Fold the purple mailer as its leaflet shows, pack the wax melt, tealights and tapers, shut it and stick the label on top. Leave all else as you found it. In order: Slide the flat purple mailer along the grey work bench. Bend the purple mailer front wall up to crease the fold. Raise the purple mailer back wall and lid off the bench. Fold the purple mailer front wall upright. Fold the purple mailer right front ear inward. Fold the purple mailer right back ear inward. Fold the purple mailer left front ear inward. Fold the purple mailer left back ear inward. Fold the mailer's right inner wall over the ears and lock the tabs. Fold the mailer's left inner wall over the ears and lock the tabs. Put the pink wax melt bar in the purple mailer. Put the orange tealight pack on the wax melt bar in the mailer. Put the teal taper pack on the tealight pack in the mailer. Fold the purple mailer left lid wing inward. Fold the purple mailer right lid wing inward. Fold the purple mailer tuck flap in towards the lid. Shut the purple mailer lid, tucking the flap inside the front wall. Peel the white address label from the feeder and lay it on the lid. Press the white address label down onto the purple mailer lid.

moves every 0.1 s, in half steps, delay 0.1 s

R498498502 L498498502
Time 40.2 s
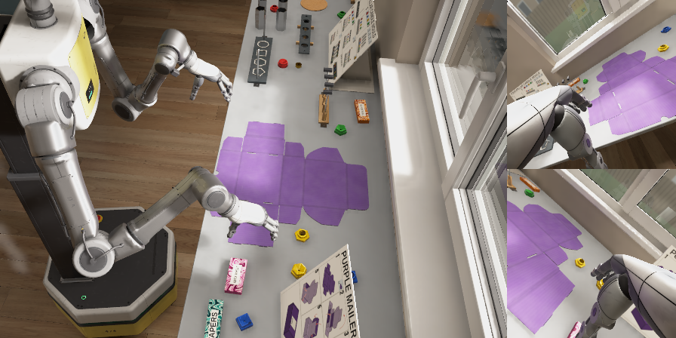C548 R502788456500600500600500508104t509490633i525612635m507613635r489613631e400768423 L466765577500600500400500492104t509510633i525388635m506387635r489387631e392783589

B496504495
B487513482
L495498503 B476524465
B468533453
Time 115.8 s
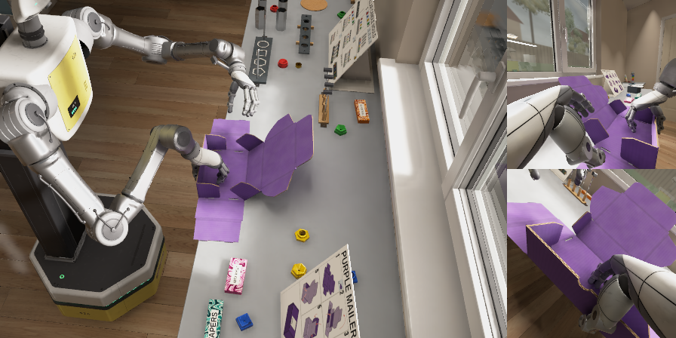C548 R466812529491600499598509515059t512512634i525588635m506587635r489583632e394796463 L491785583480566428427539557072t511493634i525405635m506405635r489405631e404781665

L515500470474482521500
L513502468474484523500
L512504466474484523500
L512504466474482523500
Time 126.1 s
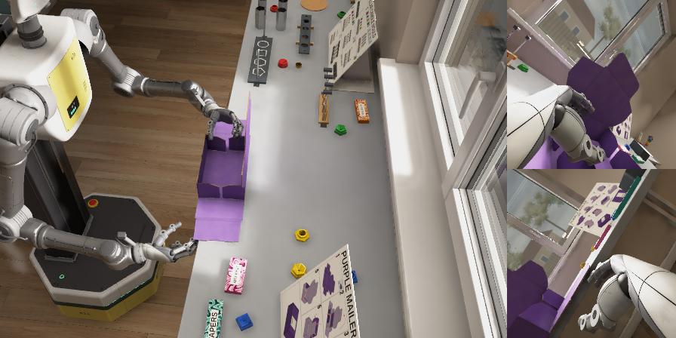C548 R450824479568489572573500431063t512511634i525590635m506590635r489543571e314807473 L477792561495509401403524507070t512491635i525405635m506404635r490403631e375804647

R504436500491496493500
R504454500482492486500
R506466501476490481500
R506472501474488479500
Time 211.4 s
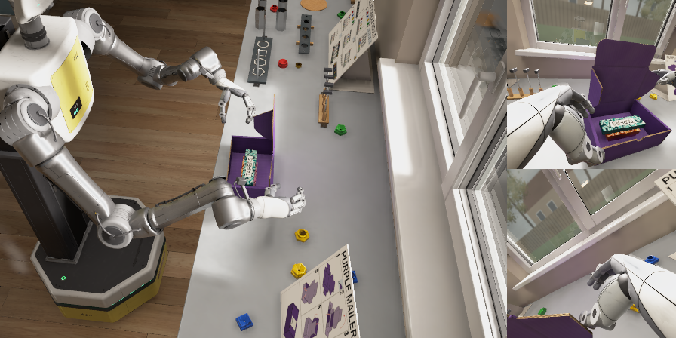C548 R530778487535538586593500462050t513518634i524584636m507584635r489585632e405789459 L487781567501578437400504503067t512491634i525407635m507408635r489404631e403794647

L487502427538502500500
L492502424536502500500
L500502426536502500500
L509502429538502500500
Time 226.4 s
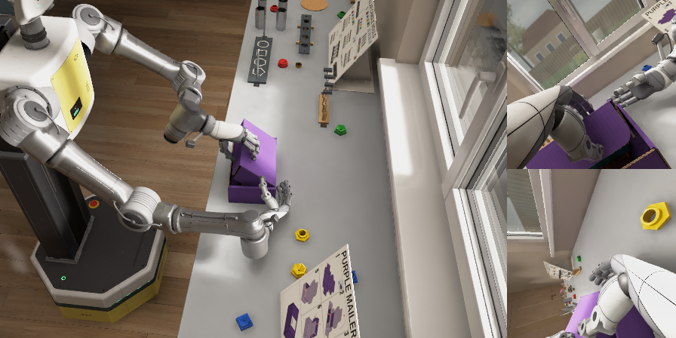C548 R521788502487471595573562529077t511504634i525598635m507597635r489599631e421777466 L496780522535594498406535505055t513486634i525415636m507415636r489415631e443769608

L496526498501500492500t501492500
L494534499499500490500m499502500e491512509
L492534501499500492500i500503500
L488530503500500500500t501492499m500502499
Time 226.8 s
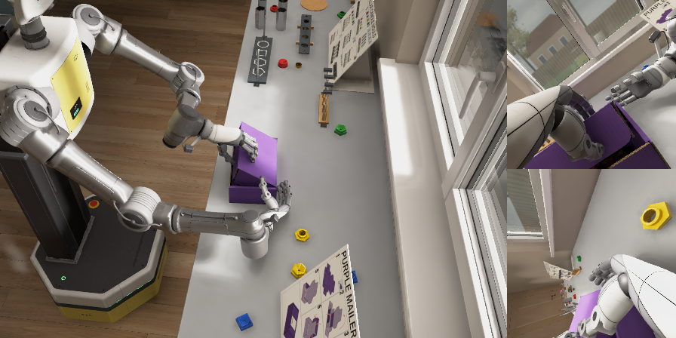C548 R521788502487471595573562529077t511504634i525598635m507597635r489599631e421777467 L495784522539592498408539505053t513485635i525416635m506415636r489415631e442770609

L482524504501500512500
L486512503501500514500i500501500
Rr499499501 L492504503t501494499
Rr500499500
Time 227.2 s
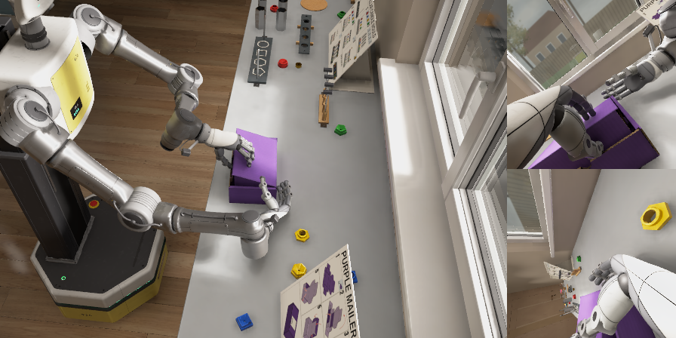C548 R521788502487471595573562529077t511504634i525598635m507597635r489599631e421777467 L492788522535594498407535505050t514480634i525415635m506413635r489415631e440773609

Lt500498500m500504500
Lm500505500
L494504503501500510500t500499500m500505499
L488510503500500524500t500499500m500506499
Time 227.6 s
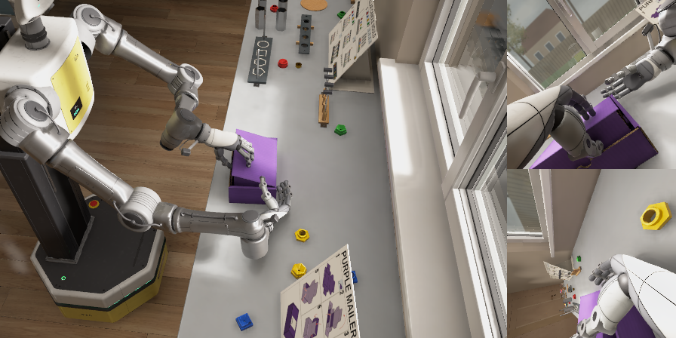C548 R521788502487471595573562529077t511504634i525598635m507597635r489598631e421777466 L491789522533595499406533505049t514480634i525416635m507414636r489415631e440773609

L486514501501500532500t500501500
L488514501501500530500t499503500i500499500
L494514501500500524500t499504500
L496514502502500520500e504494496
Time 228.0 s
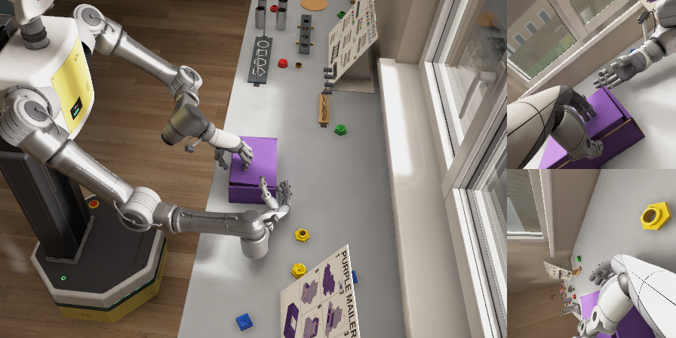C548 R521788502487471595573562529077t511504634i525598635m507597635r489598631e421777467 L488792522512599499401512505048t513482634i525416635m507417635r489415631e440773607

L496508502501500512500m500501500
L498504502
Lm500499500
hold
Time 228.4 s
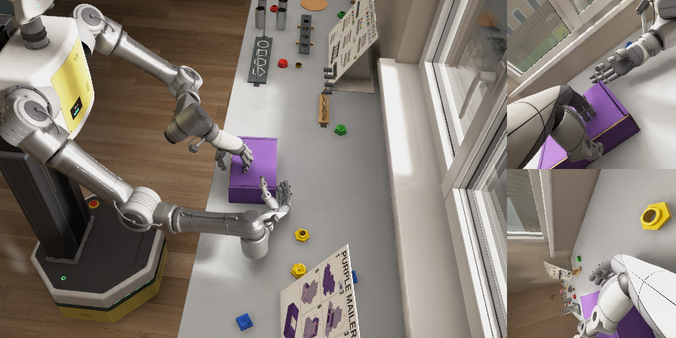C548 R521788502487471595573562529077t511504634i525598635m507597635r489598631e421777467 L488794522507600500400507505050t513483634i525415635m507418635r489415631e440773606

Lm500498500
hold
R498496500 L498498502m500498500
R501486474 L493472515
R503470435500498498500t500502500i500499500m500499500r500499500 L489438533t500499500m500500501r500501500
R493456416491500495500t501505500i500496500m500496500r500495500 L484428562500502500500t501496500i500504500m500504500r500504500
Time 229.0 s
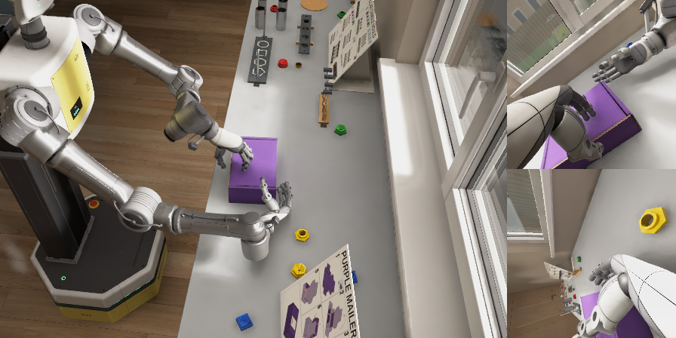C548 R521787498487471595573562529077t511504634i525598635m507597635r489598631e421776465 L488790524507600500400507505051t513483634i525416635m507415635r489415631e440772607

R472454426481504490500t501509500i500492500m500492500r500492500 L481442586500504500500t501492500i500507500m500508500r500508500e505488570
R460462446473506487500t502510500i500490500m500490500r500490500 L488458604500508500500t502490500i500510500m500505500r500510500e498490595
R458470462468508485500t502511500i500489500m500489500r500489500 L501466610500516500500t501496500i500505500m500505500r500505500e489486610
R463480470466508483500t502511500i500490500m500489500r500489500 L513472611500522500500t500497500i500504500m500504500r500504500
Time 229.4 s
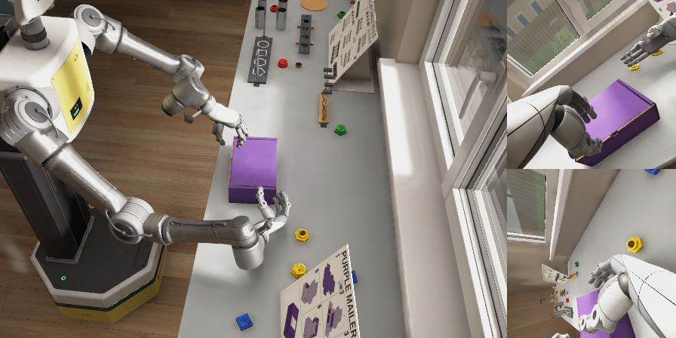C548 R515779483489490599579559515055t513515634i525586635m507587635r489587631e414778454 L485778544508600499401508512034t515474634i525425635m507422635r489424631e440769626

R465486473468508481500t502510500i500489500m500489500r500489500 L519476611500524500500t500498500m500502500
R465488475468506481500t501509501i500489500m500489501r500489500 L523476610500526500500t500501500i500499500r500501500
R463488476468506483500t501508501i500495500m500496501r500495500 L521476608500526500500t500499500i500501500m500501500
R464486478466508483500t500502500i500495500m500496500r500495500 L521476608500526500500t501492498i499505499m500503499
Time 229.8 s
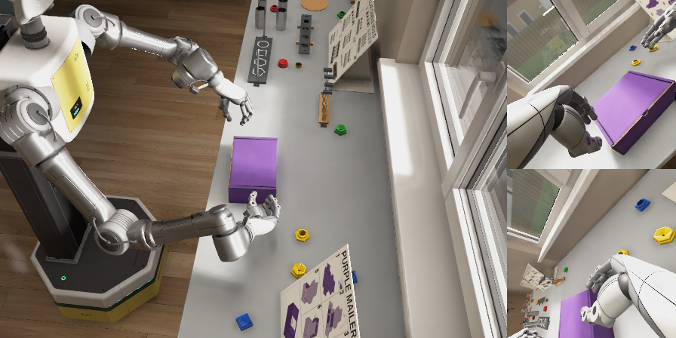C548 R510778478494512599586551499033t514526634i525574636m507574636r489574631e407782450 L490774564508600497404508528032t515474634i525425635m507425635r489426631e435766645

R464488478466508483500t500503500i500497500m500497500 L521476608500526500500t500500501i500500501m500501500
R464488478468506483500t500503499m500497499 L521476608500526498500t500501500i500499500
R463488476468506483500t500499500m500499500r499500500 L521476608500526498500
R464488478466508483500t500500499i500499500m500499500 L521476606500524500500
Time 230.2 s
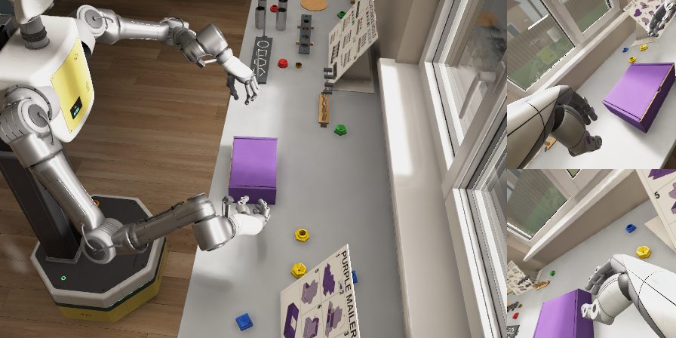C548 R502776472504539592591536481025t515530634i525571635m507571635r489571631e396787443 L495769589508600496413509548030t515472634i525426635m507426635r489425631e422756671

R464490478466508483500t500506499i500496499m500498500e467514487 L521476606500524500500
R464492478468506483500t500502500i500499500m500499500 L514482577500518498500e467456548
R464492480468506483500t500502500i500498500m500499500r501500500 L505492534
R466490477466508483500t500498501i500502500m500501500 L500498504
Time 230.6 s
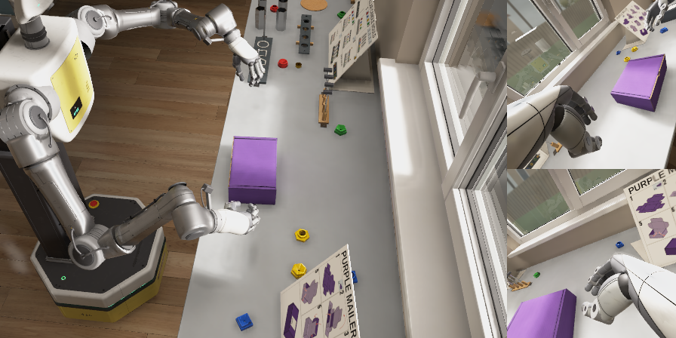C548 R495775467515559579593518469021t516532634i525569635m507570635r488572631e388789440 L498766605508600494419509558030t515473634i525426635m507426635r489425631e415747682

R464492478466508483500
R464492478466506483500i500502500 L498498498
R464492480466506483500
R464492482468508483500
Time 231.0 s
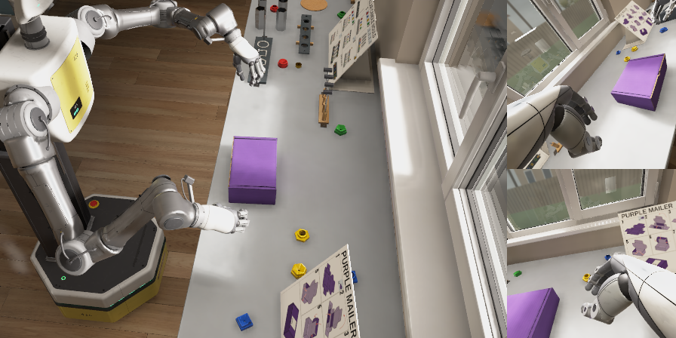C548 R488775461527574561592498461024t515531634i525571635m507571635r489572631e379791437 L498766605507600495419509558030t515473634i525426635m507426635r489425631e415747682

R464492482468508483500
R464494480466508483500
R464494480466508483500
R462494480466506483500
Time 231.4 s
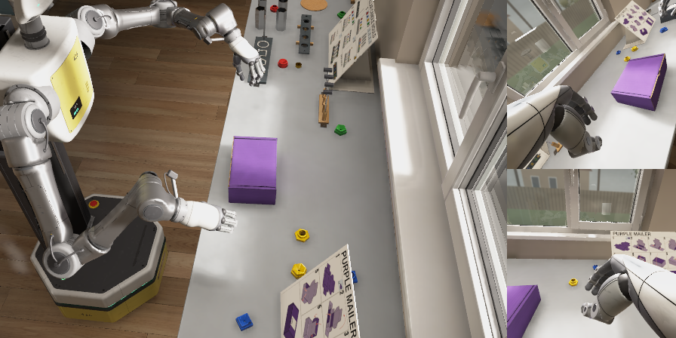C548 R482774457539582543589479458024t515531634i525571635m507571635r489572631e373793436 L498766605507600495419509558030t515473634i525426635m507426635r489425631e415747682

R462496482466506483500
R464496480466508483500
R466496479468508483500
R466496479468508483500
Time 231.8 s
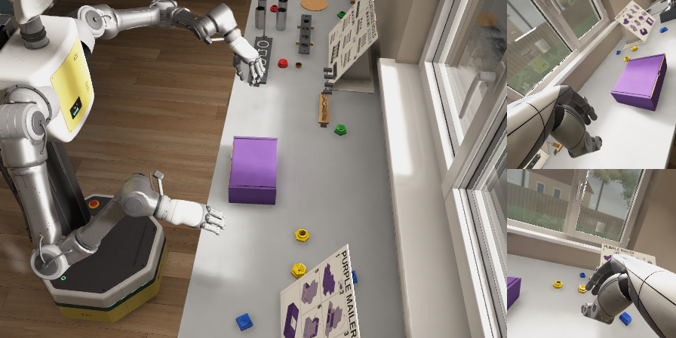C548 R475773451552584517582457462024t515531634i525571635m507571635r489572631e360797437 L498766605507600495419509558030t515473634i525426635m507426635r489425631e415747682

R464496482466508481500
R464498482466508481500
R464498480466508483500
R466498479466508483500
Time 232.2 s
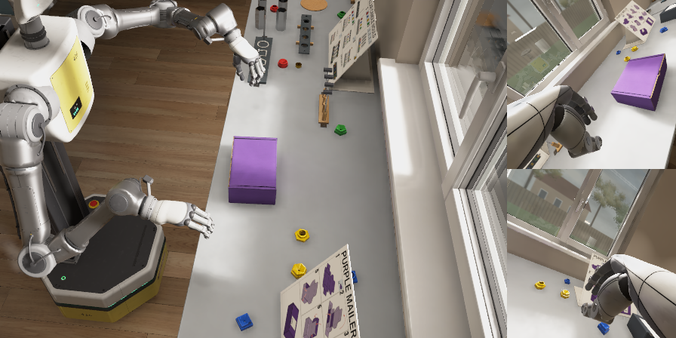C548 R469772447562578496574440469024t515531634i525571635m507571635r489572631e351800441 L498766605507600495419509558030t515473634i525426635m507426635r489425631e415747682

R466500479466508483500
R475500487477506488500
R487500493489502495500
hold
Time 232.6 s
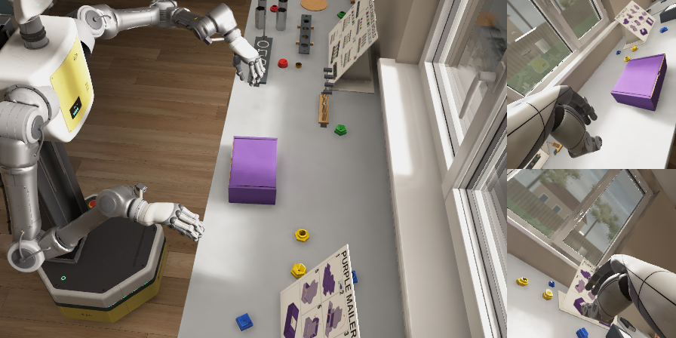C548 R463771442568570478566428479024t515531634i525571635m507571635r489572631e340803447 L498766605508600495419509558030t515473634i525426635m507426635r489425631e415747682

hold
hold
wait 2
R498498498 L498498498
L498500496
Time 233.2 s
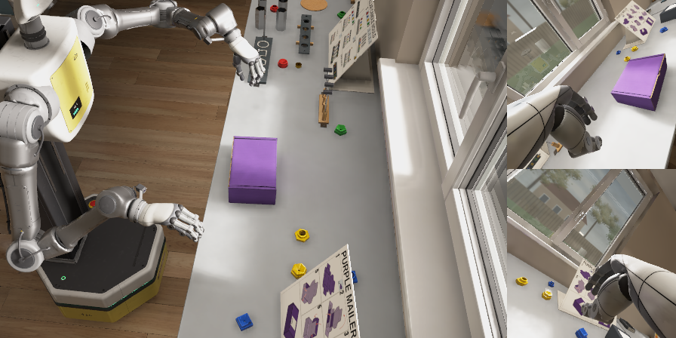C548 R463772442568570478567428479024t515531634i525571635m507571635r489572631e340803447 L498766605508600495419509558030t515473634i525426635m507426635r489425631e415747682

hold
hold
hold
B500499500
B500493500
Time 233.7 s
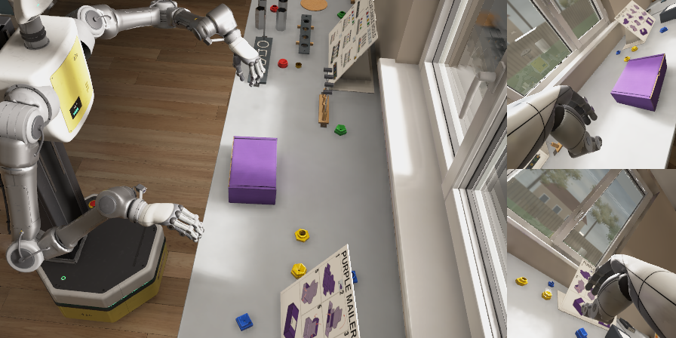C548 R463772442568570478567428479024t515531634i525571635m507571635r489572631e340803447 L498766604507600495419509558030t515473634i525426635m507426635r489425631e415747681

B500483500
L498496496 B501471500
B501461500
B501451500
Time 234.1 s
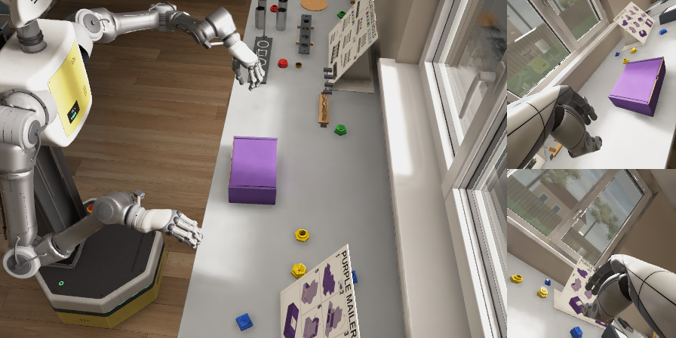C548 R462771432568570478567428480024t515531634i525571635m507571635r489572631e339803436 L497766594507600494419509558030t515473634i525426635m507426635r489425631e415747670

B501444500
B501438500
B501434500
B501431500
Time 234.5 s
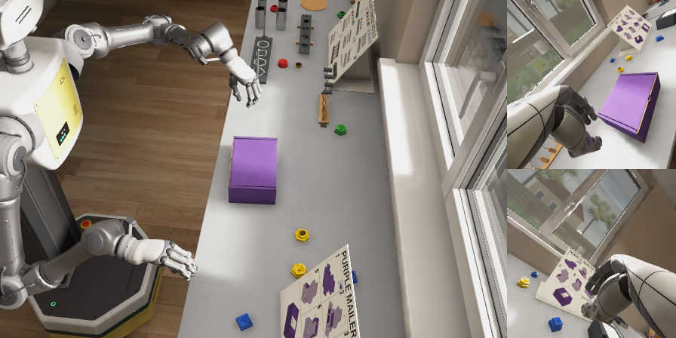C548 R460771406568570478567428479024t515531634i525571635m507571635r489572631e337803411 L495766569507600495419509558030t515473634i525426635m507426635r489425631e412747645

B501430500
L498498498 B501431500
B501434500
R498498500 B501440500
